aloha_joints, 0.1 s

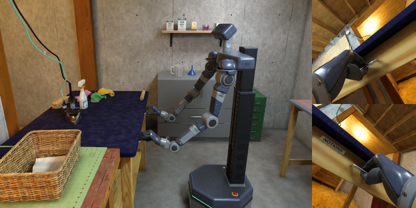R joints 35 34 -95 34 -110 -70 167, 642 -227 768, 97 0 -26, 26 0 97, 0, tips 15 44 122, 18 52 124, 4 50 123, -12 52 121, -28 59 109. L joints 11 20 6 32 -18 61 13, 640 276 768, 97 0 -26, -26 0 -97, 0, tips 16 -43 122, 22 -52 124, 4 -50 123, -12 -52 122, -28 -59 109. Torso joints 550. Base. Camera 480 1767 1511, 3 -95 -32, -100 -3 0
[0.196, 0.354, 0.097, 0.566, -0.315, 1.068, 0.230, 0.00, 0.016, -0.043, 0.122, 0.022, -0.052, 0.124, 0.004, -0.050, 0.123, -0.012, -0.052, 0.122, -0.028, -0.059, 0.109, 0.612, 0.592, -1.664, 0.587, -1.917, -1.226, 2.921, 0.00, 0.015, 0.044, 0.122, 0.018, 0.052, 0.124, 0.004, 0.050, 0.123, -0.012, 0.052, 0.121, -0.028, 0.059, 0.109, 0.550, 0.000, 0.000, 0.000]

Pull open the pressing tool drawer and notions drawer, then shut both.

[0.198, 0.312, 0.096, 0.629, -0.315, 1.051, 0.242, 0.00, 0.020, -0.071, 0.108, 0.020, -0.037, 0.117, 0.004, -0.048, 0.121, -0.011, -0.048, 0.120, -0.027, -0.058, 0.109, 0.679, 0.577, -1.696, 0.647, -1.936, -1.220, 2.896, 0.00, 0.020, 0.071, 0.107, 0.020, 0.037, 0.117, 0.005, 0.046, 0.121, -0.012, 0.049, 0.120, -0.028, 0.057, 0.109, 0.551, 0.000, 0.000, 0.000]
